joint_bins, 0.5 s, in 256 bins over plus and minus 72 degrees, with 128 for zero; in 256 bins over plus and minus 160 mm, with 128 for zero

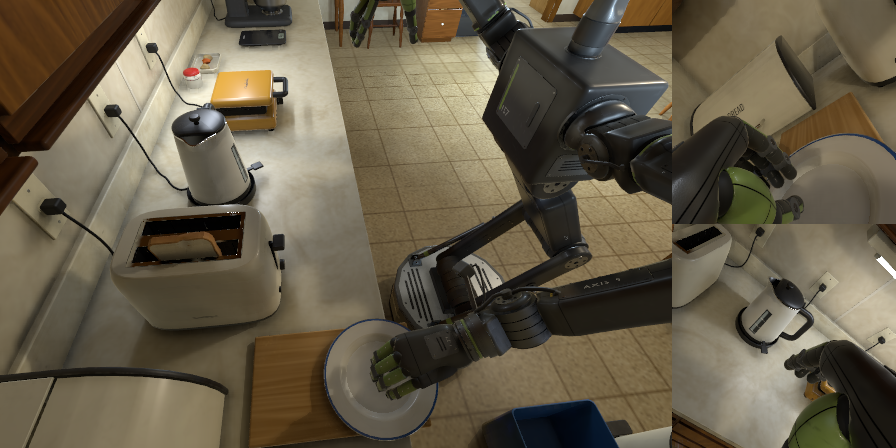R joints 133 27 -86 99 -83 95 -107, 424 -53 372, 0 0 -100, 100 0 0, 96, tips 15 -12 123, 21 106 124, 4 106 125, -13 107 122, -28 104 102. L joints -20 116 -19 110 -24 -25 143, 495 490 66, 44 5 -90, -88 -14 -44, 15, tips 15 -32 125, 21 -62 126, 4 -62 125, -12 -62 121, -27 -64 109. Torso joints 431. Camera 599 645 636, -7 -64 -77, -99 10 1

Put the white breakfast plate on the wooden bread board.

128 128 128 128 128 128 128 255 128 128 128 128 128 128 128 128 128 128 128 128 128 128 128 97 137 154 111 138 134 131 40 128 128 128 128 128 128 128 128 128 128 128 128 128 128 128 128
